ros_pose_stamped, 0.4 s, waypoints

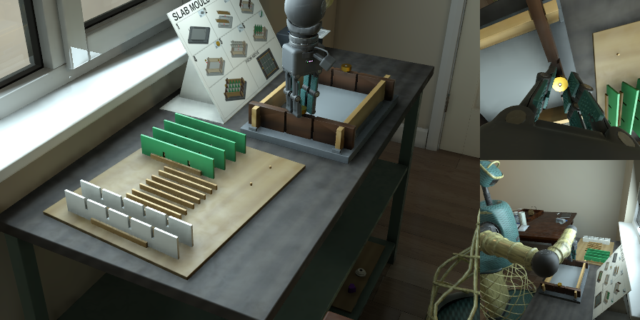R 618 -45 101, -1 0 -100, 76 65 -1, 24. Camera 451 1269 754, 20 -83 -52, -97 -23 0
pose: {position: {x: 0.6177, y: -0.0450, z: 0.1010}, orientation: {x: -0.421, y: -0.907, z: 0.002, w: 0.004}}
gripper: {position: 0.0241}

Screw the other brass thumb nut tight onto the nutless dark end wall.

pose: {position: {x: 0.6185, y: -0.0446, z: 0.1008}, orientation: {x: -0.628, y: -0.779, z: 0.003, w: 0.003}}
gripper: {position: 0.0343}
